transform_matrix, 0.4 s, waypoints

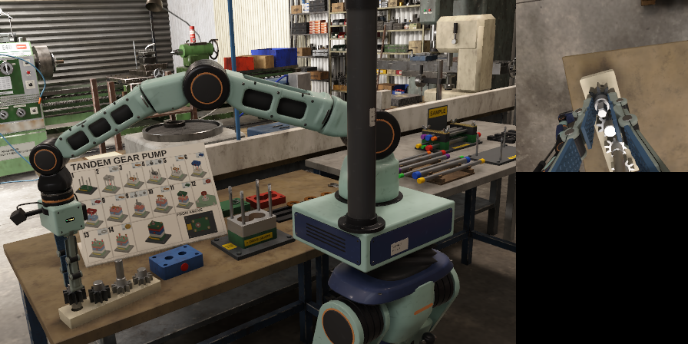R 354 584 98, 1 0 -100, 99 14 0, 21. Base. Camera -723 800 608, 80 -54 -27, -57 -82 -5
matrix: -0.135 0.991 0.005 0.354 0.991 0.135 -0.004 0.584 -0.005 0.004 -1.000 0.098; gripper: 0.021
base: 0.000 0.000 0.000

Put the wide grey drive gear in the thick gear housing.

matrix: -0.135 0.991 0.007 0.361 0.991 0.135 -0.003 0.542 -0.003 0.006 -1.000 0.159; gripper: 0.010
